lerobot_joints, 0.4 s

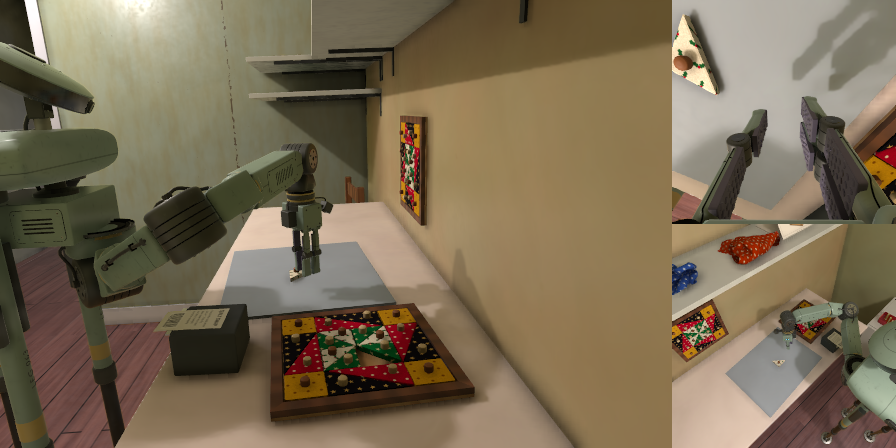R joints 49 113 -72 111 -62 97 30, 631 92 78, 0 -1 -100, 61 -79 1, 32. Torso joints 518. Base. Camera 668 -890 426, 4 97 -25, 100 -5 -4
{"j1.pos": 48.7, "j2.pos": 113.4, "j3.pos": -72.3, "j4.pos": 110.9, "j5.pos": -61.9, "j6.pos": 97.3, "j7.pos": 30.0, "grip.pos": 27, "t1.pos": 517.9, "forward.pos": 0.0, "left.pos": 0.0, "turn_left.pos": 0.0}

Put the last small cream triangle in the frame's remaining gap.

{"j1.pos": 35.2, "j2.pos": 113.3, "j3.pos": -73.9, "j4.pos": 109.6, "j5.pos": -62.7, "j6.pos": 96.1, "j7.pos": 41.2, "grip.pos": 27, "t1.pos": 517.8, "forward.pos": -0.2, "left.pos": 0.1, "turn_left.pos": 0.0}
